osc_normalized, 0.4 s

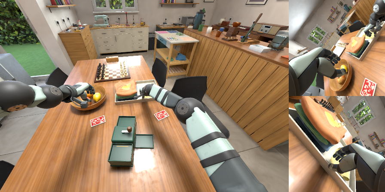R 720 18 809, 16 5 -99, 95 26 17, 21, tips 13 22 105, 17 56 105, 3 56 105, -11 57 102. L 511 262 1000, 33 -3 -94, -94 7 -33, 29, tips 13 -19 104, 18 -60 106, 3 -60 105, -11 -60 102. Base. Head 0 42. Camera 138 2 1340, 74 0 -67, 0 -100 0

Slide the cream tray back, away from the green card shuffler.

[0.003, -0.003, 0.077, 0.000, 0.000, 0.000, 0.48, 0.000, 0.000, 0.000, 0.000, 0.000, 0.000, 0.000, 0.000, 0.000, 0.000, 0.000, 0.000, 0.000, 0.000, 0.000, 0.000, 0.000, 0.000, 0.29, 0.000, 0.000, 0.000, 0.000, 0.000, 0.000, 0.000, 0.000, 0.000, 0.000, 0.000, 0.000, 0.000, 0.000, 0.000, 0.000, 0.000]
